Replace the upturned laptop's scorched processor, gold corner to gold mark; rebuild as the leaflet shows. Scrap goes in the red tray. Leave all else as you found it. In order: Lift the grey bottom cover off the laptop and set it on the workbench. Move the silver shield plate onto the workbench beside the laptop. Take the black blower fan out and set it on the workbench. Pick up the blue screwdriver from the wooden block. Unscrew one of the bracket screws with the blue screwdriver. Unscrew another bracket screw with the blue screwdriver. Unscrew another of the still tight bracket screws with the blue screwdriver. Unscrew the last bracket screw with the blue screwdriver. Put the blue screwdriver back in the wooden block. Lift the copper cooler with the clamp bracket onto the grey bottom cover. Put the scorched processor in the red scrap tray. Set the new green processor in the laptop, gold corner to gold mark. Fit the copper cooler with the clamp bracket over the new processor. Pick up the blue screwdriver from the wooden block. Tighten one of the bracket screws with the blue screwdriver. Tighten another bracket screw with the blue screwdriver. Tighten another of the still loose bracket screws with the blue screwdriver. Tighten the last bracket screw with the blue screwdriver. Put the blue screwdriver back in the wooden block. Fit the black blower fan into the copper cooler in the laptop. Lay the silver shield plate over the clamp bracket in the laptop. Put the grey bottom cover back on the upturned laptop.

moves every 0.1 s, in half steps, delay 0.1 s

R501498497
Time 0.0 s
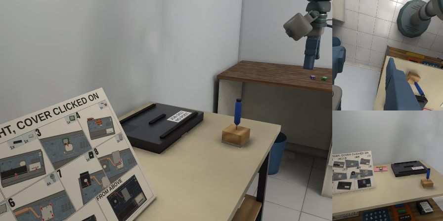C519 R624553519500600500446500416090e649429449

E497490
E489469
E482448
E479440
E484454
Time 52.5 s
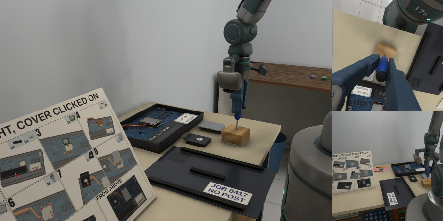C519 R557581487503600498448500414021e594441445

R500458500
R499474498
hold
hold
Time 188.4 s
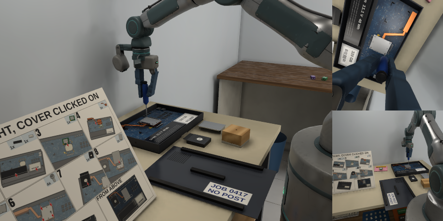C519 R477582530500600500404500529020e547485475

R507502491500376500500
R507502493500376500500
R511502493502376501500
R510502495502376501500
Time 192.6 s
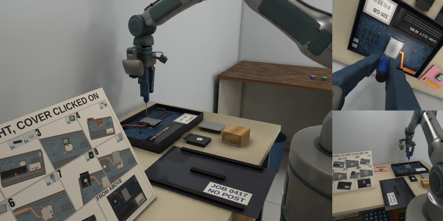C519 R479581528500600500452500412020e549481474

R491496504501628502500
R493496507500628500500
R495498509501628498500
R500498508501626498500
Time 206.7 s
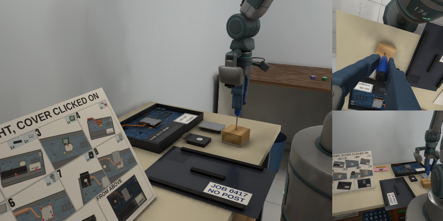C519 R557579487500600500448500414020e596441443

R501526497
R501524497
R502522499
R502514499
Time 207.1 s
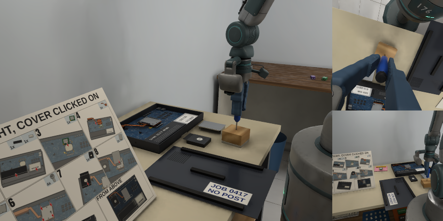C519 R557585487501600500448500414020e593442447

hold
hold
hold
R501498497500500500520
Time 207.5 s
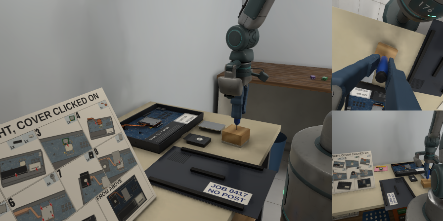C519 R557587487500600500448500414020e592443448

hold
hold
hold
hold
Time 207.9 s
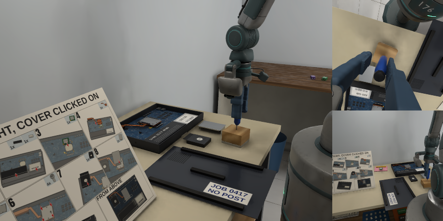C519 R557587487500600499448500414041e592443448

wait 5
R500478496
R498456492
R498432492
R500424496
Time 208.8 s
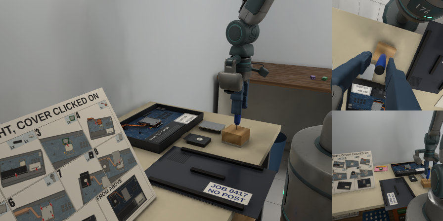C519 R557581486500600500448500414041e594442445

R502432499
R498448501500500500523
R482466509
R461482517498500501500
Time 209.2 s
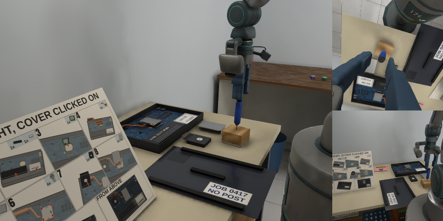C519 R556569487500600500448500414043e602439437

R436502529
R418518538497500502500
R407524543497500502500
R405526543497500502500
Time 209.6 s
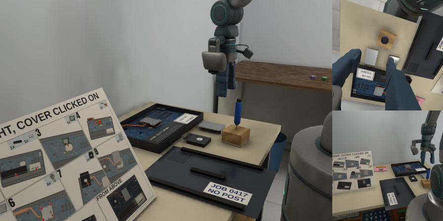C519 R542570493500600498448498414064e594441443

R405526543498500504500
R405526543498500504500
R405524544499500505500
R405524543498500504500
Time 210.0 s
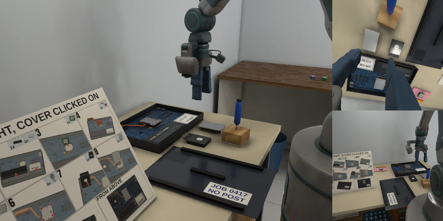C519 R523576502499600495448496414064e579449455

R403524544499500505500
R403526545498500504500
R405526543498500504500
R406526545498500504500
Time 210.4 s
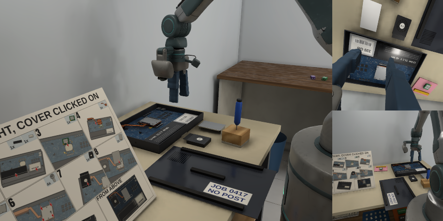C519 R504581511497600493449493415064e566460464

R405526543497500507500
R405526543
R406528542499500505500
R416534539498500504500
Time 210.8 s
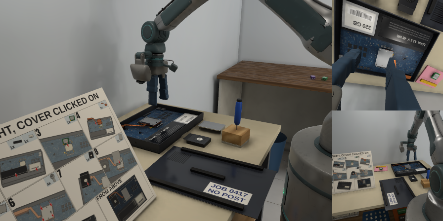C519 R485587520495599491449490415064e554475472

R444542527
R472544515
R490528503
R500510500
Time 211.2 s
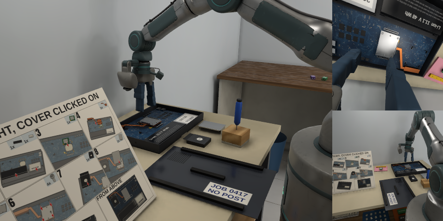C519 R474595525495599489449488415064e545490478

hold
hold
hold
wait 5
R491512482
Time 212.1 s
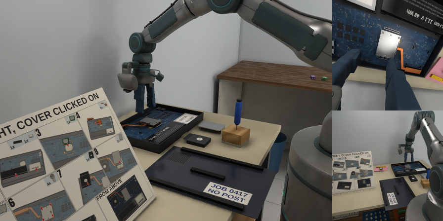C519 R474596525494599490449488415064e545491478

R482526466
R483538464
R490534480
R500528496
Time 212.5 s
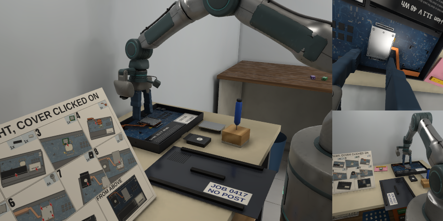C519 R471602520494599490449488415064e543492476

R503522501
R503514501
hold
hold
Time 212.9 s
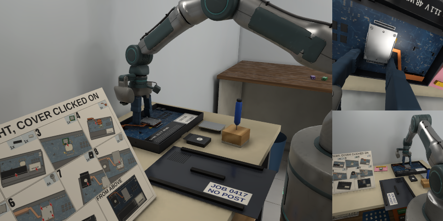C519 R471606520494599490449488415064e542495477

R502498499498500501486
hold
hold
hold
hold
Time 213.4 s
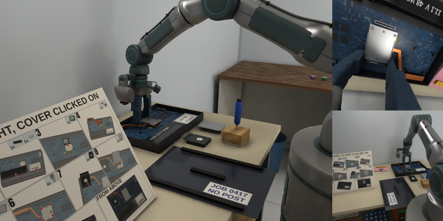C519 R471606521494599490449488415055e542495477

R501500497500500500494
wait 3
R501496497
R501490497
R501486497
R501484497
hold
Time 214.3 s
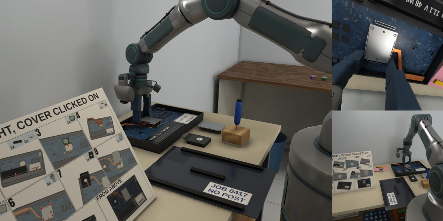C519 R471605521494599490449488415055e542494477

R501494497
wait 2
R501476497
R503460493
R512458481501492502500
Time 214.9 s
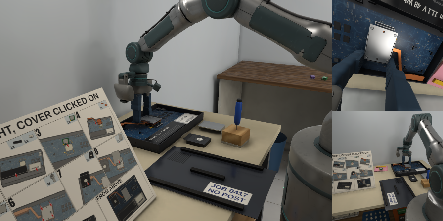C519 R471603521494599490449488415055e542493476

R522476463501482502500
R532490444502472499500
R540494429502466499500
R544496420502464499500
